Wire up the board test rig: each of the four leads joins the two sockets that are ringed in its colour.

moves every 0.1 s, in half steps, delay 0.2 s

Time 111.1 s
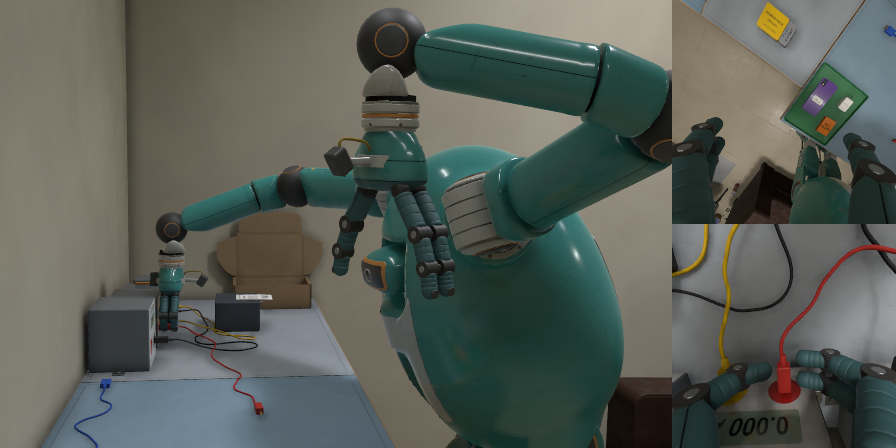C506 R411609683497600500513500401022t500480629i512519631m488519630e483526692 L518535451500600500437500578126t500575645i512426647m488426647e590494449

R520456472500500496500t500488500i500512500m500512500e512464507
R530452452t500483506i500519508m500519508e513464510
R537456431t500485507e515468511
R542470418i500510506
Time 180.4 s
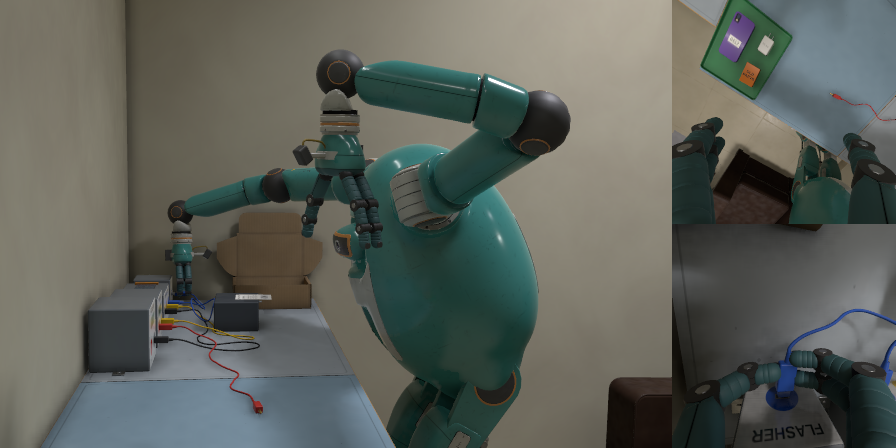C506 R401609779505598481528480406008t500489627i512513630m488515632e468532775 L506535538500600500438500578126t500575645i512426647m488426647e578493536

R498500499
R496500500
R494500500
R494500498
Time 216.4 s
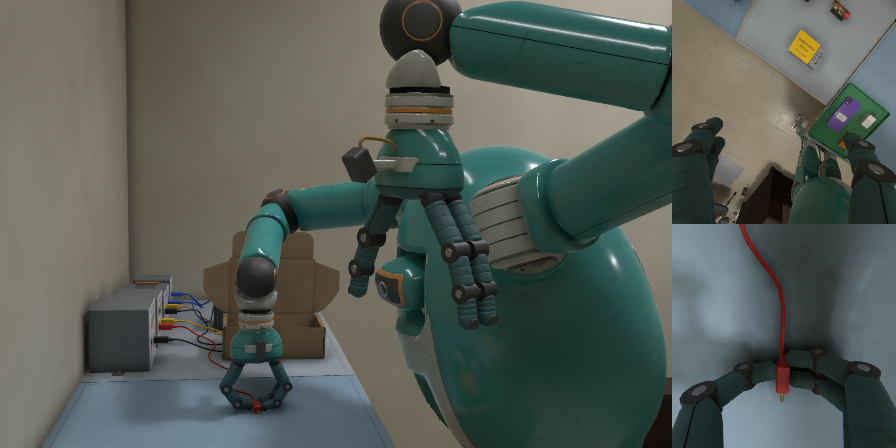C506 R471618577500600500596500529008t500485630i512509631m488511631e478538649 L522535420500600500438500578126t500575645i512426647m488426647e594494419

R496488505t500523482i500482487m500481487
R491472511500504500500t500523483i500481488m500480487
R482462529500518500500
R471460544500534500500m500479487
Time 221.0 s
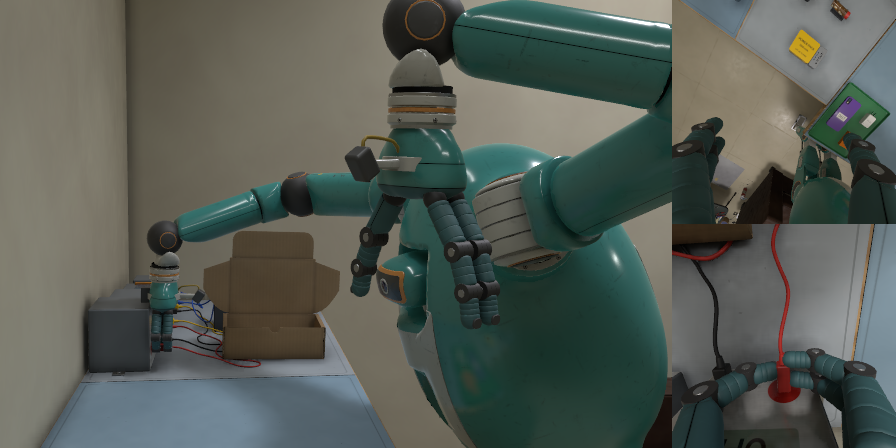C506 R417609639498600500514501401005t500487630i512507630m488511631e486529660 L522535420500600500438499578126t500575645i512426647m488426647e594493419

hold
R482498497
R492500499
R497500501
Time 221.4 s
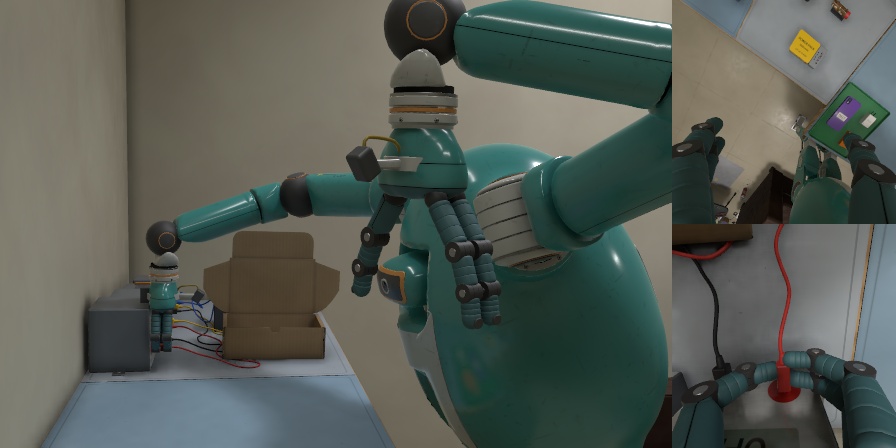C506 R417609639497600500514501401005t500487630i512507629m488511632e486529660 L522535420500600500438499578126t500575645i512426647m488426647e594493419

R502500501
R502500501
R502500501
hold
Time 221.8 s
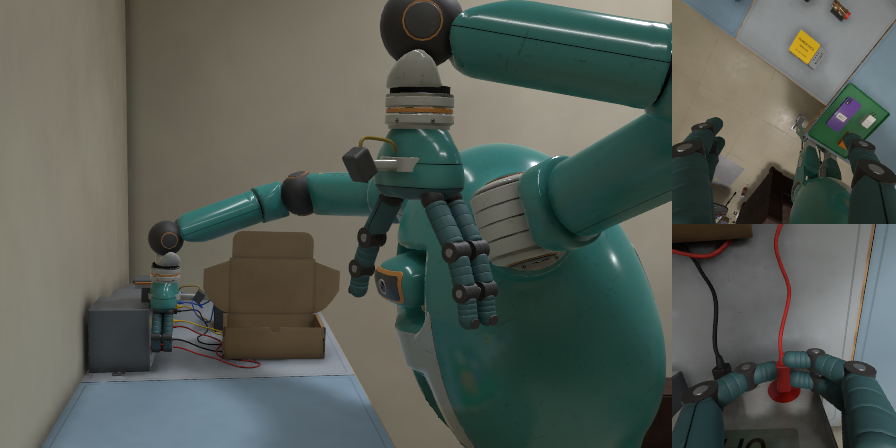C506 R417609639496600500514500401005t500487630i512507629m488511632e487528661 L522535420500600500437500578126t500575645i512426647m488426647e594493419

hold
Rt500522483i500483489m500480486
R502500501t500512492i500494496m500490493
R500500500t500499499i500507500m500503498
Rt500493501i500511501m500508499
Rt500492501i500512502m500508499
Rt500493500i500510501m500507499
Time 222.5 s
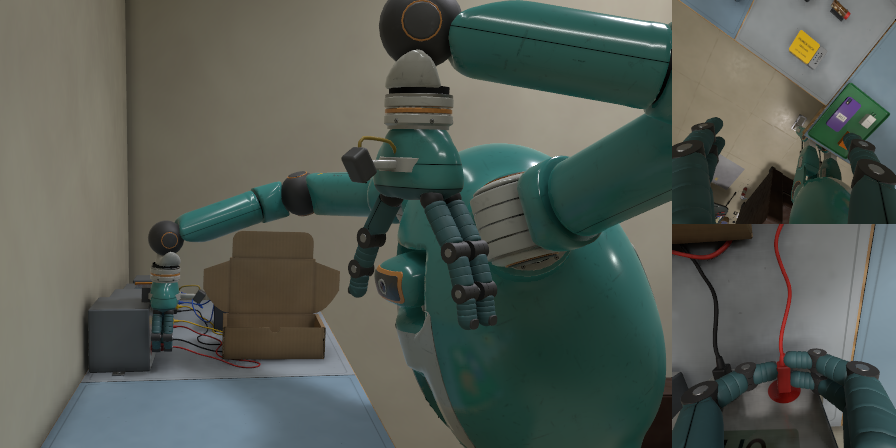C506 R417609639496600500514500401010t500485629i512511629m488514631e487529661 L522535420500600500438500578126t500575645i512426647m488426647e594493419

Rt500498499i500504500m500503500
Rm500500501
R500498500i500499501m500499501
R504490500500500496500t500501500i500499500m500499500
R512476503501500492500t500496500i500504500m500504499
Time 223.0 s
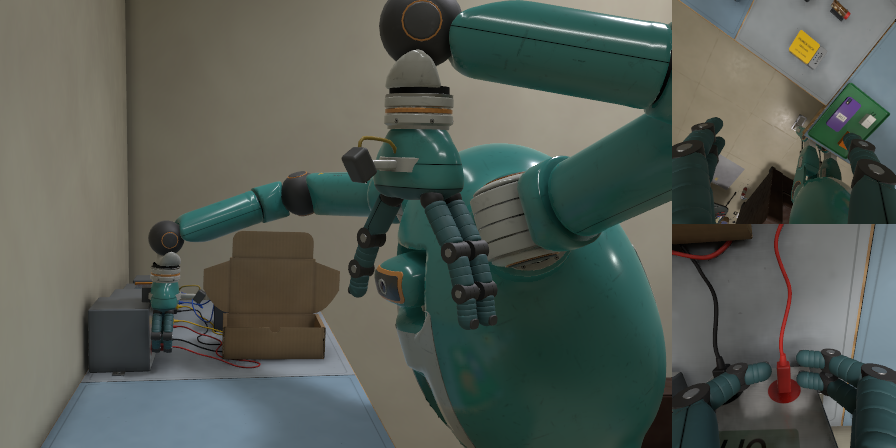C506 R417609639496600500514500401022t500480629i512520630m488519631e488529661 L522535420500600500438500578126t500575645i512426647m488426647e594493419

R527456509500500494500t500488501i500512500m500513500
R544440514t500484506i500518508m500519508
R560432518t500485508
R567430521t500491506
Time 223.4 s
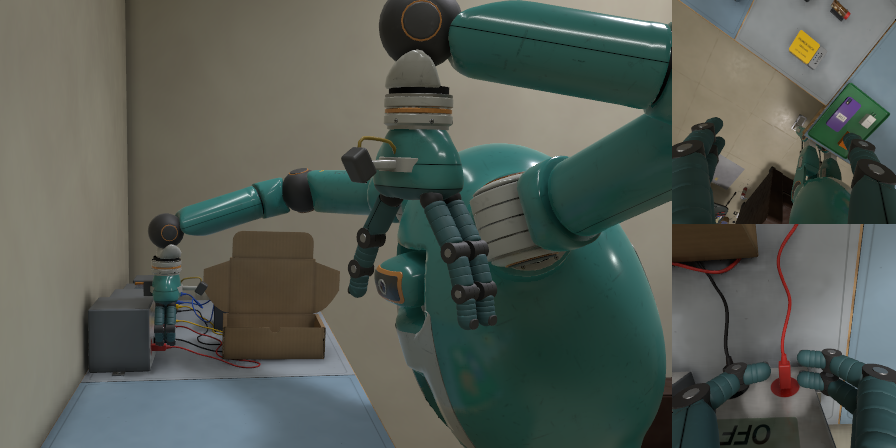C506 R421602640500600500514500401034t500474630i512525631m488525631e492523665 L522535420500600500438500578126t500575645i512426647m488426647e594493419

R568430524
R567432521
R560444518i500501500
R546456514
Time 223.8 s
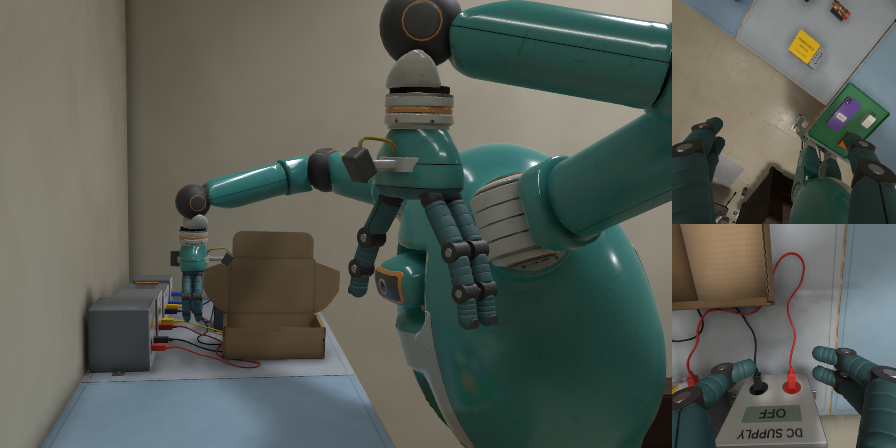C506 R435587645499600500514500401058t500462637i512537638m488538638e506512673 L522535420500600500438500578126t500575645i512426647m488426647e594493419

R525476508t500499500
hold
hold
hold
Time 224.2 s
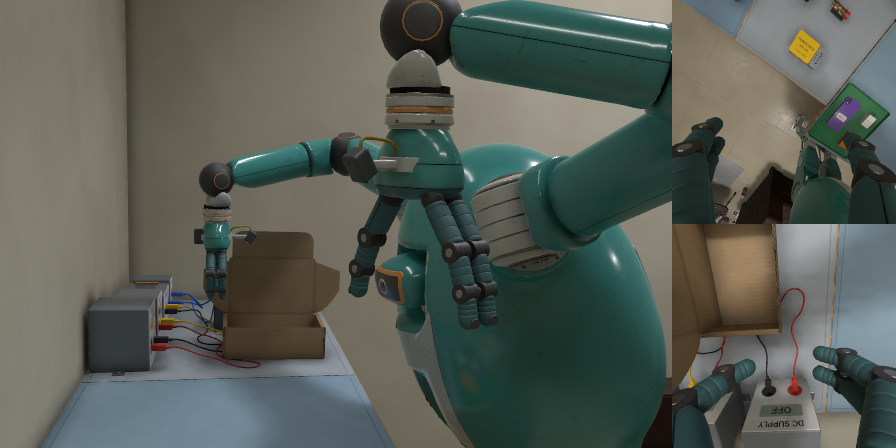C506 R444579647500600500514500401059t500462637i512538638m488538639e512507675 L522535420500600500438500578126t500575645i512426647m488426647e594493419

hold
hold
hold
hold
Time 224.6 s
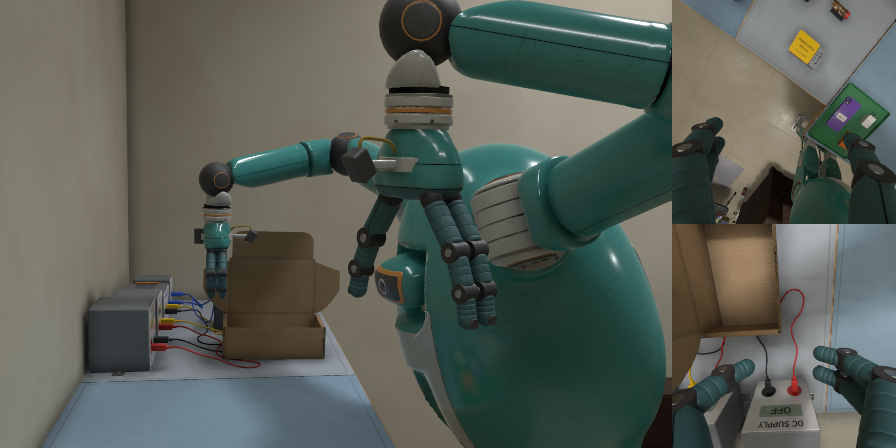C506 R444579647500600500514500401059t500461637i512538638m488538639e512507675 L522535420500600500438500578126t500575645i512426647m488426647e594493419

hold
hold
hold
hold
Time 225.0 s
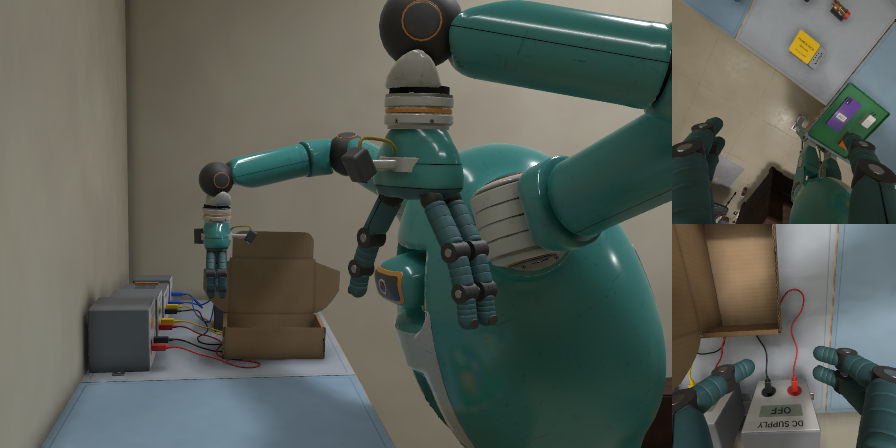C506 R444579647500600500514500401059t500461637i512538638m488538639e512507675 L522535420500600500438500578126t500575645i512426647m488426647e594493419

hold
hold
hold
hold
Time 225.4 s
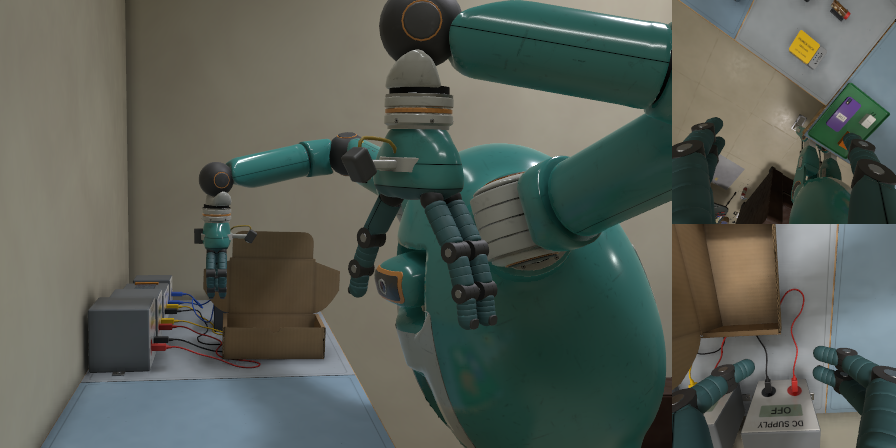C506 R444579647500600500514500401059t500461637i512538638m488538639e512507675 L522535420500600500438500578126t500575645i512426647m488426647e594493419

done
